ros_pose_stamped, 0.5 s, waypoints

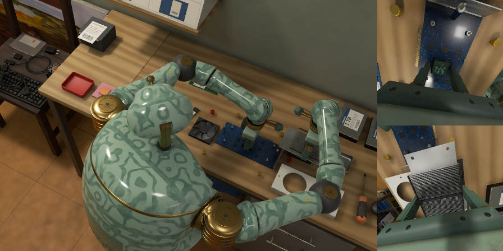R 620 -206 106, 0 0 -100, 95 31 0, 98. L 520 -25 28, -1 0 -100, -95 -31 1, 48. Base. Camera -265 -467 1419, 40 39 -83, 73 -69 2
right_pose: {position: {x: 0.6197, y: -0.2059, z: 0.1062}, orientation: {x: 0.588, y: 0.809, z: 0.001, w: 0.000}}
right_gripper: {position: 0.0978}
left_pose: {position: {x: 0.5201, y: -0.0249, z: 0.0275}, orientation: {x: 0.811, y: -0.585, z: -0.003, w: 0.002}}
left_gripper: {position: 0.0478}
base: {forward: 0.0000, left: 0.0000, turn_left: 0.000}

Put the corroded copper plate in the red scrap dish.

right_pose: {position: {x: 0.6194, y: -0.2058, z: 0.1077}, orientation: {x: 0.588, y: 0.809, z: 0.001, w: 0.001}}
right_gripper: {position: 0.0856}
left_pose: {position: {x: 0.5193, y: -0.0244, z: 0.0240}, orientation: {x: 0.811, y: -0.585, z: -0.002, w: 0.002}}
left_gripper: {position: 0.0278}
base: {forward: 0.0001, left: 0.0000, turn_left: 0.000}
